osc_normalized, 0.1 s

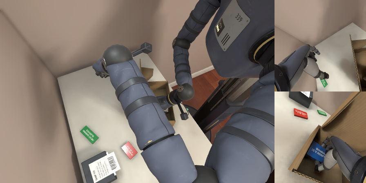R 309 109 27, 1 0 -100, 100 4 1, 36, tips 15 12 114, 15 81 114, 6 45 63, -10 43 56, -22 42 51. L 503 78 310, 0 2 -100, -55 83 2, 54, tips 15 3 124, 15 -89 124, 6 -43 74, -10 -40 66, -21 -39 60. Base. Camera 411 423 776, 0 -52 -85, -100 1 0

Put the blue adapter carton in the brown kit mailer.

[-0.008, -0.008, 0.110, 0.002, 0.007, 0.007, 0.19, 0.000, -0.010, 0.018, -0.001, 0.008, 0.018, 0.000, 0.000, 0.000, 0.000, 0.000, 0.000, 0.000, 0.000, 0.000, 0.048, 0.040, -0.077, -0.004, -0.004, 0.154, 0.15, 0.001, -0.020, -0.029, 0.000, 0.011, -0.017, 0.000, 0.000, 0.000, 0.000, 0.000, 0.000, 0.000, 0.000, 0.000, 0.000, 0.000, 0.000]
